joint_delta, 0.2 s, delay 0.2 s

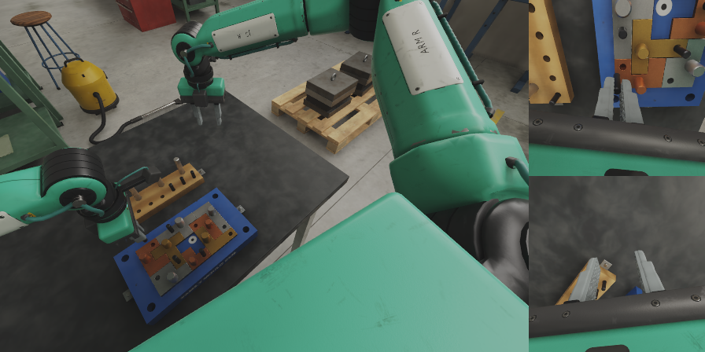R joints 110 29 -119 86 -71 72 80, 660 -167 148, 1 1 -100, -50 -87 -1, 45. L joints 84 37 -90 125 -97 89 -1, 434 102 97, 1 0 -100, -100 0 -1, 9. Torso joints 648. Base. Camera 120 -38 571, 52 -31 -79, -50 -86 0

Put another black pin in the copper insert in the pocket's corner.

R501500500500500500500500 L492495494508491496513491 B500500500
